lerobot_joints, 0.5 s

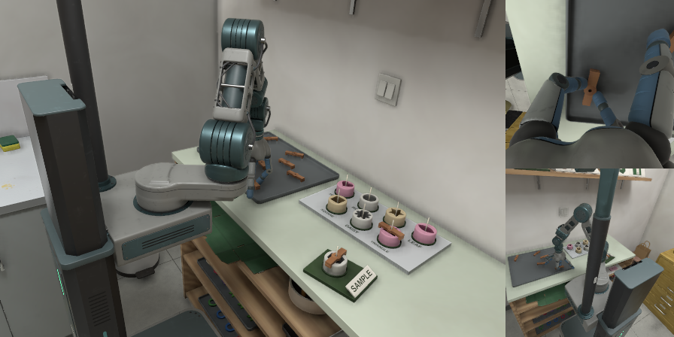R joints 34 -76 24 128 0 29 81, 427 113 32, 0 0 -100, 78 -63 0, 19, tips 0 -18 158, 115 0 146, 0 20 158, -118 0 144. Torso joints 590. Base. Camera -273 -868 713, 51 72 -47, 82 -57 3
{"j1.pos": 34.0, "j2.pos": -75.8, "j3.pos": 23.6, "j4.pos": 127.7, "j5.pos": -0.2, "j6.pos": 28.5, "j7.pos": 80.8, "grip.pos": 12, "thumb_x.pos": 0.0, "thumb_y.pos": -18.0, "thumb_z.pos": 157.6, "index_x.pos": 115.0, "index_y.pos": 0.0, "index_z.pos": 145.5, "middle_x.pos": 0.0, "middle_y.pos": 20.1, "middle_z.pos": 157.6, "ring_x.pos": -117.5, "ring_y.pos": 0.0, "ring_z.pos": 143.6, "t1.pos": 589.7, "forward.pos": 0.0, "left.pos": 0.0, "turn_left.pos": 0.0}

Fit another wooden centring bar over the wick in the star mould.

{"j1.pos": 34.6, "j2.pos": -73.6, "j3.pos": 8.3, "j4.pos": 124.9, "j5.pos": -0.3, "j6.pos": 46.9, "j7.pos": 76.8, "grip.pos": 3, "thumb_x.pos": 0.0, "thumb_y.pos": -13.5, "thumb_z.pos": 155.8, "index_x.pos": 112.0, "index_y.pos": 0.0, "index_z.pos": 147.5, "middle_x.pos": 0.0, "middle_y.pos": 13.5, "middle_z.pos": 154.9, "ring_x.pos": -111.5, "ring_y.pos": 0.0, "ring_z.pos": 147.6, "t1.pos": 589.7, "forward.pos": 0.2, "left.pos": 0.0, "turn_left.pos": 0.0}
